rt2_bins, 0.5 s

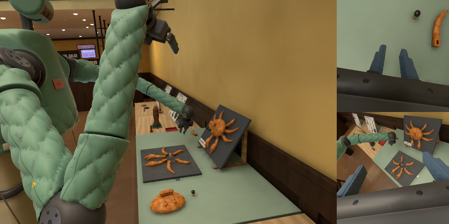R 586 -230 1520, 36 82 -45, 79 -52 -32, 110. L 772 507 945, -9 58 -81, 99 16 0, 27. Camera 527 -973 1469, 9 97 -24, 99 -11 -6

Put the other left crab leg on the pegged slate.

0 128 129 128 128 128 128 0 195 184 127 131 129 142 192
